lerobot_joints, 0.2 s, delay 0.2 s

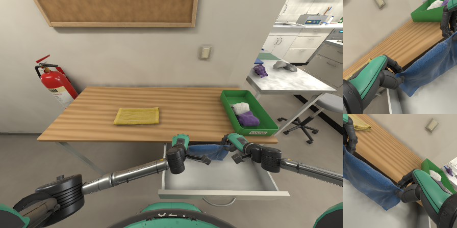R joints 13 83 -54 122 -4 -27 87, 396 -275 841, 19 13 -97, 97 14 21, 3, tips 16 40 123, 20 58 126, 3 58 125, -13 52 121, -27 54 109. L joints 30 21 -74 109 -12 -72 74, 391 -72 841, 19 -14 -97, -97 14 -21, 5, tips 16 -40 123, 21 -61 126, 4 -60 125, -13 -55 122, -27 -56 109. Torso joints 325. Base. Head 0 43. Camera 105 0 1383, 70 0 -72, 0 -100 0
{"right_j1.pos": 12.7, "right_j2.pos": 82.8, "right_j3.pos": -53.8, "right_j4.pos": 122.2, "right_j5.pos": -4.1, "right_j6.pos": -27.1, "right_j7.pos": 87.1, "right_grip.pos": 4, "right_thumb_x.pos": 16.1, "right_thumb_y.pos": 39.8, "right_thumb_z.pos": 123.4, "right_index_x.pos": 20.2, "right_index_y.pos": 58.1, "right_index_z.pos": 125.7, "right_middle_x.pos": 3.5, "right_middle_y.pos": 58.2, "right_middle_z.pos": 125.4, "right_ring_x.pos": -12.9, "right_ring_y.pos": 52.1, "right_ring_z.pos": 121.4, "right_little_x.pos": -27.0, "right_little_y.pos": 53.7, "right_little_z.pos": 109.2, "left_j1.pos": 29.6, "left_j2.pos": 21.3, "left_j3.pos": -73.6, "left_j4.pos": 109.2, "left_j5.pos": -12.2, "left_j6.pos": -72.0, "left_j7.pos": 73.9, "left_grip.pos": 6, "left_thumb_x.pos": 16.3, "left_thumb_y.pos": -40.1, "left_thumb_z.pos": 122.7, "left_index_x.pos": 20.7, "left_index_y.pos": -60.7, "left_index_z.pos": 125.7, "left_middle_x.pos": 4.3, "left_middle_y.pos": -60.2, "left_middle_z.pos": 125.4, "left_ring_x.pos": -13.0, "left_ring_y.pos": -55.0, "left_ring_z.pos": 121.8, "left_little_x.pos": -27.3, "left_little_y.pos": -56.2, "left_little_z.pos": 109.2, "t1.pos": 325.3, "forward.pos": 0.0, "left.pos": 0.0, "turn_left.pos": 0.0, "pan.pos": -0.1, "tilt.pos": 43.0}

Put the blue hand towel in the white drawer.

{"right_j1.pos": 4.1, "right_j2.pos": 80.0, "right_j3.pos": -49.5, "right_j4.pos": 119.3, "right_j5.pos": -31.8, "right_j6.pos": -26.9, "right_j7.pos": 108.0, "right_grip.pos": 0, "right_thumb_x.pos": 17.3, "right_thumb_y.pos": 59.0, "right_thumb_z.pos": 115.4, "right_index_x.pos": 20.1, "right_index_y.pos": 45.0, "right_index_z.pos": 120.6, "right_middle_x.pos": 4.1, "right_middle_y.pos": 51.1, "right_middle_z.pos": 122.1, "right_ring_x.pos": -12.9, "right_ring_y.pos": 52.6, "right_ring_z.pos": 121.1, "right_little_x.pos": -27.0, "right_little_y.pos": 53.6, "right_little_z.pos": 109.2, "left_j1.pos": 27.8, "left_j2.pos": 22.3, "left_j3.pos": -76.4, "left_j4.pos": 107.1, "left_j5.pos": -24.5, "left_j6.pos": -66.9, "left_j7.pos": 80.1, "left_grip.pos": 0, "left_thumb_x.pos": 17.4, "left_thumb_y.pos": -58.3, "left_thumb_z.pos": 115.0, "left_index_x.pos": 20.2, "left_index_y.pos": -47.2, "left_index_z.pos": 121.4, "left_middle_x.pos": 4.6, "left_middle_y.pos": -54.4, "left_middle_z.pos": 122.9, "left_ring_x.pos": -13.0, "left_ring_y.pos": -55.5, "left_ring_z.pos": 121.7, "left_little_x.pos": -27.1, "left_little_y.pos": -57.1, "left_little_z.pos": 109.3, "t1.pos": 325.4, "forward.pos": 0.0, "left.pos": 0.0, "turn_left.pos": 0.0, "pan.pos": -0.1, "tilt.pos": 43.0}
